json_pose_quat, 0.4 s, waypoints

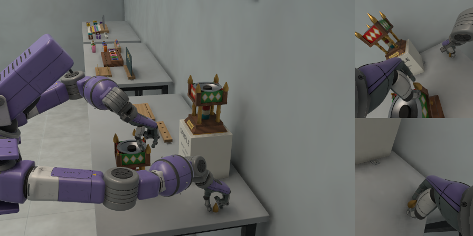R 746 -187 18, 0 0 -100, 100 -5 0, 17, tips 15 24 124, 16 69 125, 6 43 74, -10 40 66. L 566 19 195, 2 1 -100, -100 -9 -3, 16, tips 16 -25 124, 15 -69 125, 6 -44 68, -10 -40 61. Base. Camera 159 -1123 833, 38 83 -40, 91 -41 2
{"right": {"position": [0.746, -0.187, 0.018], "rotation": [0.002, -0.725, -0.689, -0.001], "gripper": 0.017, "thumb": [0.015, 0.024, 0.124], "index": [0.016, 0.069, 0.125], "middle": [0.006, 0.043, 0.074], "ring": [-0.010, 0.040, 0.066]}, "left": {"position": [0.566, 0.019, 0.195], "rotation": [0.010, -0.737, 0.675, -0.007], "gripper": 0.016, "thumb": [0.016, -0.025, 0.124], "index": [0.015, -0.069, 0.125], "middle": [0.006, -0.044, 0.068], "ring": [-0.010, -0.040, 0.061]}, "base": [0.000, 0.000, 0.000]}

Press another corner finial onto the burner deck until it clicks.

{"right": {"gripper": 0.010, "thumb": [0.015, 0.029, 0.124], "index": [0.016, 0.066, 0.125], "middle": [0.007, 0.044, 0.074]}, "left": {"position": [0.568, 0.031, 0.216], "rotation": [0.009, -0.738, 0.675, -0.007], "gripper": 0.017, "thumb": [0.015, -0.025, 0.124], "index": [0.015, -0.068, 0.125], "middle": [0.006, -0.044, 0.071], "ring": [-0.010, -0.040, 0.065]}}
